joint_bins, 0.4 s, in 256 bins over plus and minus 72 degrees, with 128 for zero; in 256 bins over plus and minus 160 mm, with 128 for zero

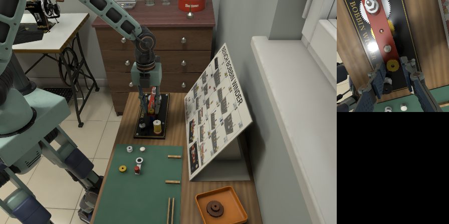R joints -40 30 8 111 -6 39 120, 344 329 878, 0 0 -100, 93 36 0, 33. Torso joints 335. Base. Camera 766 -279 1512, -37 65 -67, 89 46 -4

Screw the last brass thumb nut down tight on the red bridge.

128 127 128 128 128 129 128 52 128 128 128 128
